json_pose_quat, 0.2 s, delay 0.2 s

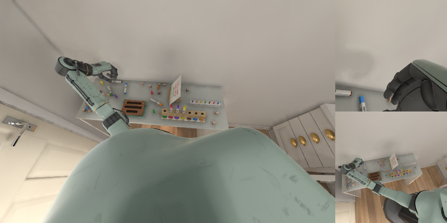R 759 -19 176, 5 -17 -98, 35 -92 17, 22, tips 19 36 149, 31 76 150, 9 76 150, -13 48 79. Base. Head -33 62. Camera 84 -35 739, 39 -25 -88, -54 -84 0
{"arm": {"position": [0.759, -0.019, 0.176], "rotation": [0.087, 0.980, 0.181, 0.008], "gripper": 0.022, "thumb": [0.019, 0.036, 0.149], "index": [0.031, 0.076, 0.150], "middle": [0.009, 0.076, 0.150], "ring": [-0.013, 0.048, 0.079]}, "base": [0.000, 0.000, 0.000], "head": [-0.576, 1.084]}

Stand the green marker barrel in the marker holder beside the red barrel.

{"arm": {"position": [0.828, 0.045, 0.151], "rotation": [-0.015, 0.990, 0.095, 0.106], "thumb": [0.019, 0.035, 0.149], "middle": [0.009, 0.077, 0.150], "ring": [-0.013, 0.048, 0.080]}}
